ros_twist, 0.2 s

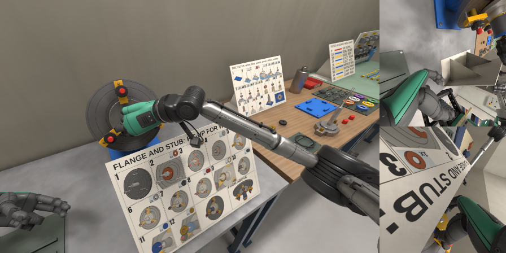R 520 79 253, 85 33 -42, -43 88 -19, 45, tips 14 18 124, 24 78 126, 6 78 126, -10 42 56, -22 42 51. L 323 276 164, -48 -88 6, -46 31 83, 75, tips 15 -2 124, 23 -92 126, 6 -91 125, -10 -40 66, -22 -39 60. Base. Head -10 36. Camera 103 -15 544, 77 -14 -62, -17 -99 1

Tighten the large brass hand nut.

right_twist: {linear: {x: -0.001, y: 0.004, z: 0.000}, angular: {x: -1.07, y: -0.44, z: 0.55}}
right_gripper: {position: 0.047}
right_thumb: {thumb_x: -0.001, thumb_y: -0.008, thumb_z: 0.001}
right_index: {index_x: 0.000, index_y: 0.012, index_z: 0.003}
right_middle: {middle_x: -0.001, middle_y: 0.007, middle_z: 0.001}
right_ring: {ring_x: 0.000, ring_y: 0.000, ring_z: 0.000}
right_little: {little_x: 0.000, little_y: 0.000, little_z: 0.000}
left_twist: {linear: {x: 0.000, y: 0.000, z: 0.000}, angular: {x: 0.00, y: 0.00, z: 0.00}}
left_gripper: {position: 0.075}
left_thumb: {thumb_x: 0.000, thumb_y: 0.000, thumb_z: 0.000}
left_index: {index_x: 0.000, index_y: 0.000, index_z: 0.000}
left_middle: {middle_x: 0.000, middle_y: 0.000, middle_z: 0.000}
left_ring: {ring_x: 0.000, ring_y: 0.000, ring_z: 0.000}
left_little: {little_x: 0.000, little_y: 0.000, little_z: 0.000}
cmd_vel: {linear: {x: 0.000, y: 0.000}, angular: {z: 0.00}}
head: {pan: 0.00, tilt: 0.00}
